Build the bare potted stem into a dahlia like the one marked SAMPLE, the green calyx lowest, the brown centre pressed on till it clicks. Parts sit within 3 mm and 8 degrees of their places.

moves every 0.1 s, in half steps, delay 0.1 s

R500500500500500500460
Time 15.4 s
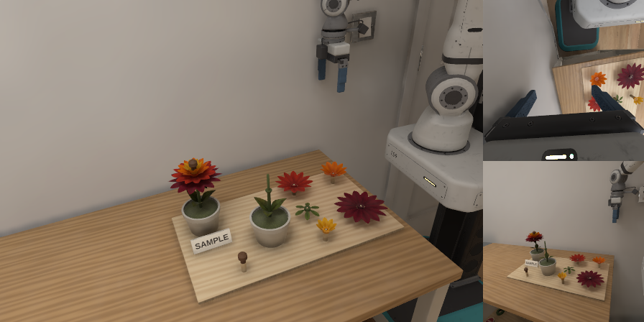C532 R557600510500600500526500404110e636499482

R495500489500498500460
R489498472500494500460
R480500447500486500500
R473502426500478500500
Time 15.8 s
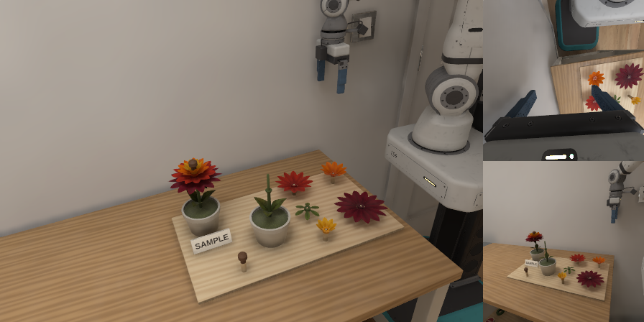C532 R555600504500600501531501405110e636499482

R466510413498472500500
R465518410498466500460
R466526413498462500468
R470532421498462500500
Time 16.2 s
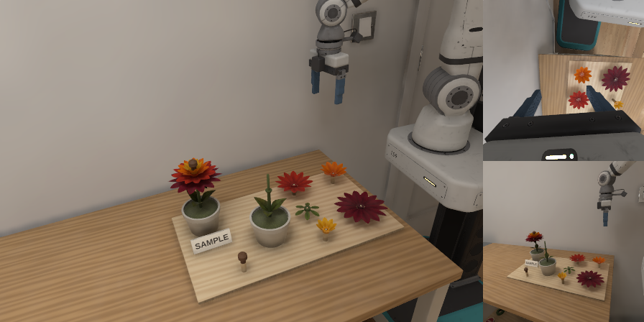C532 R548603486500600501552501415081e630499483

R473538426498462500500
R474544432498462500500
R475548434498462500500
R475552436498462500500
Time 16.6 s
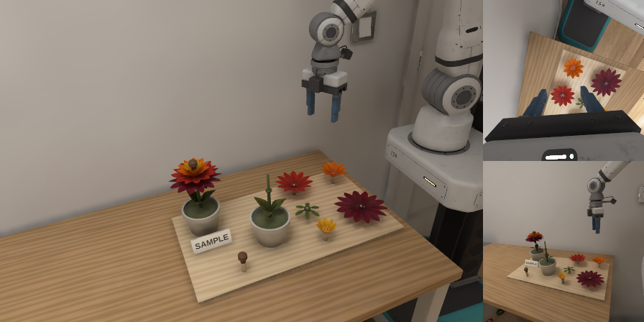C532 R543612471500600501573500432067e619500480

R475554436498462500500
R473556436498462500500
R473558434498462500500
R474560432500464500500
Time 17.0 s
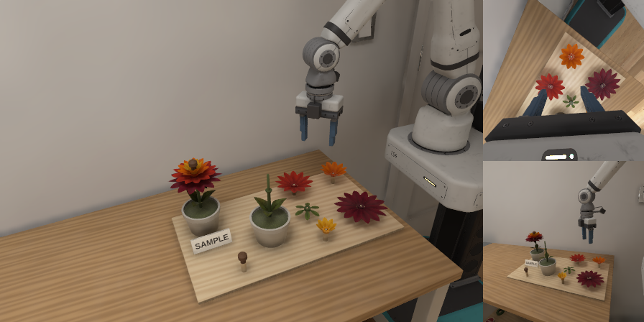C532 R538623459500600500588500452067e609503477

R473562426500464502500
R470566423498464502500
R471566425498470500500
R472562432498476500500
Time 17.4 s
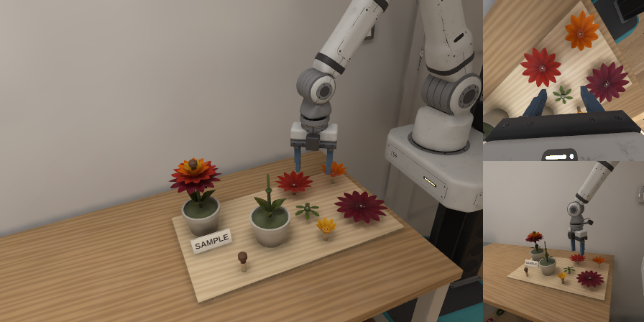C532 R532636443500600500597500476067e594509468

R480550447498484500500
R486538466
R494522483
R497508495
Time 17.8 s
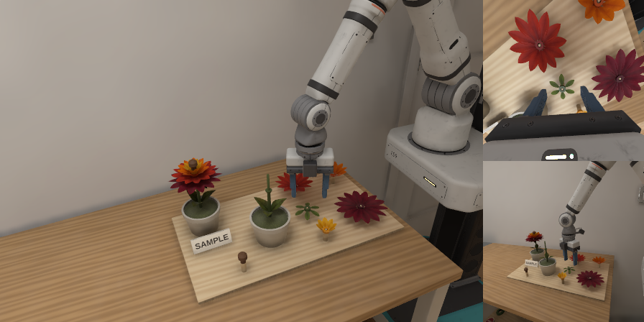C532 R528647433500600500599500485067e583516459

hold
hold
hold
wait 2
R499512496
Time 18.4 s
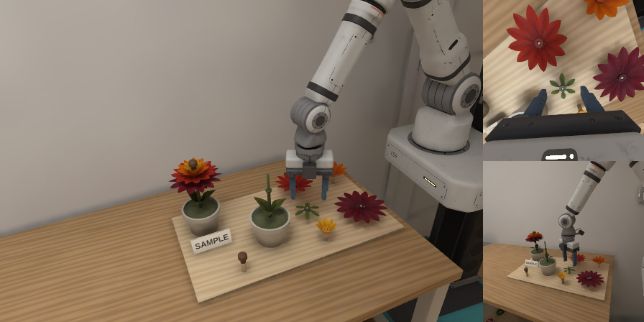C532 R528647433500600500599500485067e583516459

R496526493500502500500
R494534491
R496534493500502500500
R499528496
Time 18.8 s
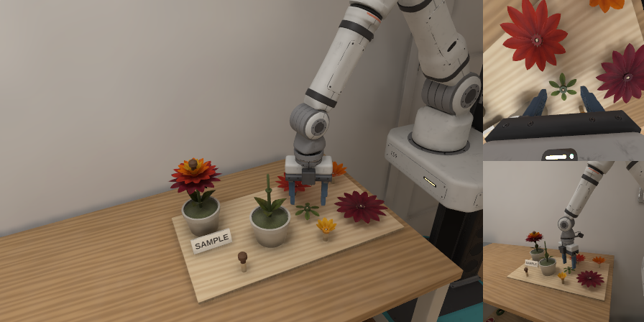C532 R528652432500600500599500484067e579520456

R500524498
R500516498
R500512500
hold
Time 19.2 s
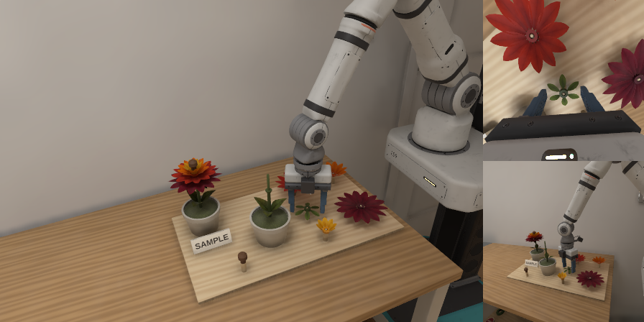C532 R528657431500600500599500484067e576522455

hold
hold
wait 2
R500500500500500500483
hold
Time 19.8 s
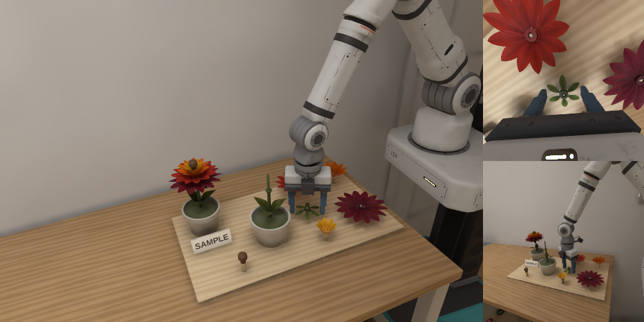C532 R527657431500600500599500484067e576522455

hold
hold
hold
hold
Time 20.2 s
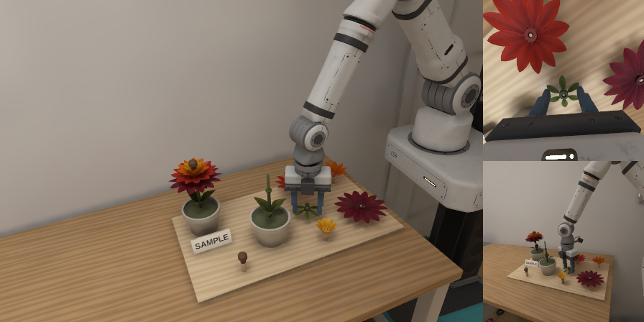C532 R527657431500600500599500484052e576522455

hold
hold
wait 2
R500490500
R500478500
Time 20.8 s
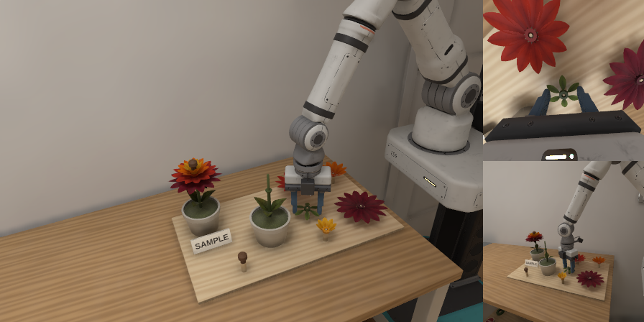C532 R527657431500600500599500484052e577522455

R500468500
R502460498
R498444492
R494428485
